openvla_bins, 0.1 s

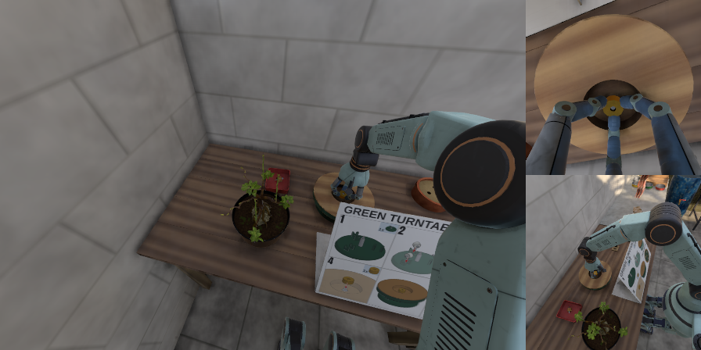R 305 68 693, 1 66 75, -50 -65 57, 22, tips 0 -19 146, 16 10 146, -16 10 145. Base. Camera 644, 0 -66 -75

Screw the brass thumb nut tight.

128 128 128 129 155 161 13 128 128 128 128 128 128 128 128 128 128 128 128
